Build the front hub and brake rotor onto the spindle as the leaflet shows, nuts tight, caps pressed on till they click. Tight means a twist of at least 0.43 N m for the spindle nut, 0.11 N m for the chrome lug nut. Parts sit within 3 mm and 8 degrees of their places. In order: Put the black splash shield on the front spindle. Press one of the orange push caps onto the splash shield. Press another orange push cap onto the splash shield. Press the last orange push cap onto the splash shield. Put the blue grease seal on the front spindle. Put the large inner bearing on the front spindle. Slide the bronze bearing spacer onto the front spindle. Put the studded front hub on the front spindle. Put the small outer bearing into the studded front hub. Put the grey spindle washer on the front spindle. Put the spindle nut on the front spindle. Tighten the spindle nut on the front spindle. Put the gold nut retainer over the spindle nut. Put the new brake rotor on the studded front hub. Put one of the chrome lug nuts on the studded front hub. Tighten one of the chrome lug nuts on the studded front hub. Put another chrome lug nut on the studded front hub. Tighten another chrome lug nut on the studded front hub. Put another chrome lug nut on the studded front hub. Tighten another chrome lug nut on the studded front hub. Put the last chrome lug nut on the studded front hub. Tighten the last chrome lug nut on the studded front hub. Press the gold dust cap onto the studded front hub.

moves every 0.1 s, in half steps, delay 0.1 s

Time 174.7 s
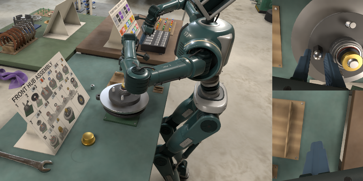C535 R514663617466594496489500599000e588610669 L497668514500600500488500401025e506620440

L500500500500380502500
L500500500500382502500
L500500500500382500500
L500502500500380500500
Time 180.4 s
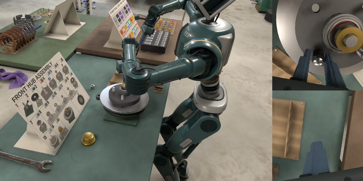C535 R514663617466594496489500599000e588609669 L497673514499600500406499467025e506621440

L500482500500428500500
L500476500500394500500
L500480500500382500500
L500486500498380500500e500486500
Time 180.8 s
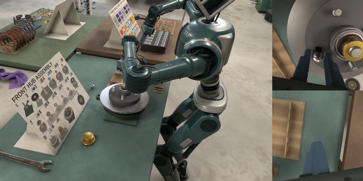C535 R514663617466594496489500599000e588609669 L497670514500600500438500422025e506619440

L500494500498382500500
L500498502500384502500
L500498502500382502500
L500500500500382500500
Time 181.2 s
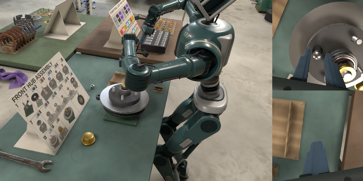C535 R514663617466594496489500599000e588610669 L497669514500600500530500405025e506617440

L500500500500380500500e500496502
L500500500500382500500
L500500500500380502500
L500502500500380500500e502494498
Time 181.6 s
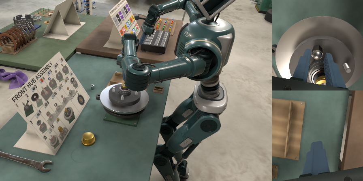C535 R514663617466594496489500599000e588609669 L497669514500600500592500462025e506617440

Re500500500 L500500500500380500500
L500498500498382500500
L500500500498380502500
L500504500498380500500
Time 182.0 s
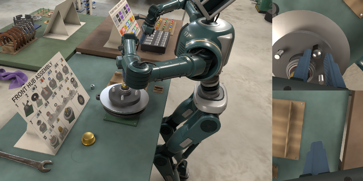C535 R514663617466594496489500599000e588609669 L497669514500600500589500546025e506615440

L500500500500380500500
L500498500500382502500
L500500500500382502500
L498504500500382500500e502494498
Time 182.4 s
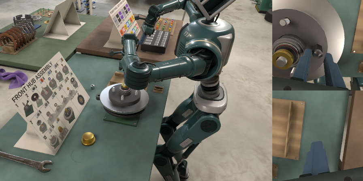C535 R514663617466594496489500599000e588609669 L497669514500600500521500598025e506615440

L500510500500382500500
L500516498498380500500
L500524500498382500500
L500522500500408500500
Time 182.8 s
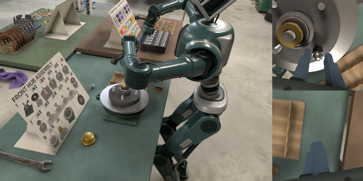C535 R514663617466594496489500599000e588610669 L497671514500600500447500585025e506615440

L500510500500454500500
L500502500500488500475
L500500500
hold
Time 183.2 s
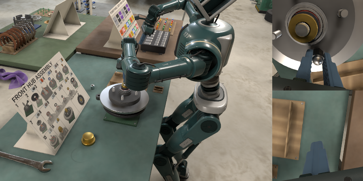C535 R514663617466594496489500599000e588610669 L497673514500600500424500565019e506616440

hold
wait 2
L500500500500548500500e500492500
L500500500500596500500
L500500500500616500500
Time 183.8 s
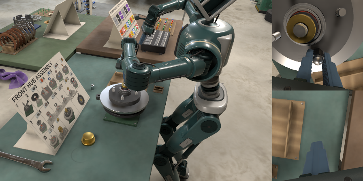C535 R514663617466594496489500599000e588610669 L497673514500600500433500574018e506616440

L500500500500618500500
L500500500500620500500
L500500500500618498500e500498498
L500500500500618498500
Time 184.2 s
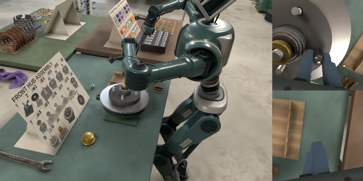C535 R514663617466594496489500599000e588610669 L497673514500600500524500597018e506616440

L500500500500618498500
L502500500500618498500
L502500502500618498500e498500502
L502500502500618498500
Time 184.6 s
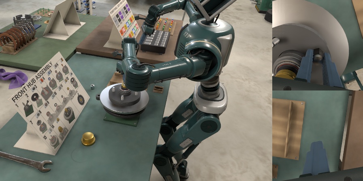C535 R514663617466594496489500599000e588610669 L497673514499600500584501554018e506617440

L502500502500618498500
L502500502500618496500
L502500502500620496500
L502500502500620498500e500496502
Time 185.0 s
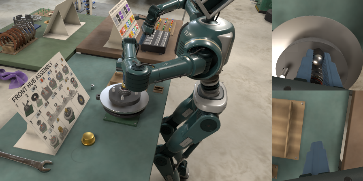C535 R514663617466594496489500599000e588608669 L497674514499600500592501461018e506618440

L502500500500620498500
L502500500500620498500
L502500500500620498500
L502500500498618498500
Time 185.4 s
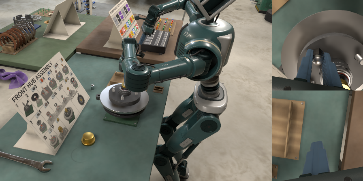C535 R514663617466594496489500599000e588609669 L497674514499600500529501404018e506618440

L502500500498618498500e498498504
L502500500498618498500
L502500500498618498500
L502500500498618498500
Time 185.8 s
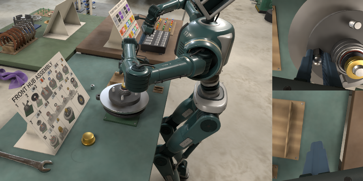C535 R514663617466594496489500599000e588609669 L497674514499600501445500417018e506618440

Re502500500 L502500500498610498500e498496502
L502500500498570498500
L502500500498526498500
hold
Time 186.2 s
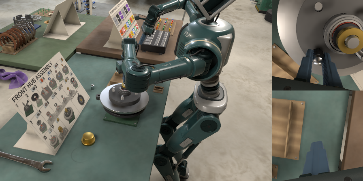C535 R514663617466594496489500599000e588609669 L497674514499600501406500465018e506618440

hold
L502500500498500498510
L502500500498500498508
hold
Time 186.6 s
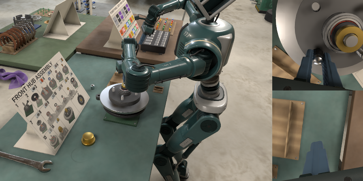C535 R514663617466594496489500599000e588609669 L497674514500600501406500466027e506618440

hold
L500498498500492500500
L500488500500454500500
L500478500498412502500
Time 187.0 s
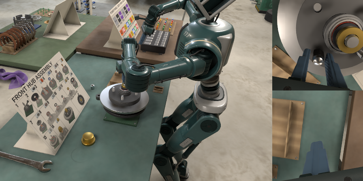C535 R514663617466594496489500599000e588609669 L497673514500600500408500460026e506618440

L500478500498392500500
L500482500500384500500e502484498
L498490500500386502500
L500496500500386502500
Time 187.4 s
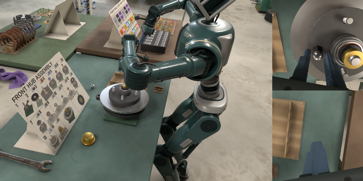C535 R514663617466594496489500599000e588609669 L497669514500600500465500406026e506615440

L500500500500388500500
L500500500500386500500
L500500500500386500500e500496502
L500500500500386500500
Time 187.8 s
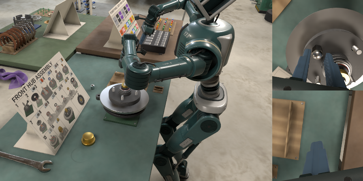C535 R514663617466594496489500599000e588609669 L497669514500600500555500417026e506615440

L500500500500388500500
L500502500500386500500e500494504
L500500500498386500500
L500500500498386502500
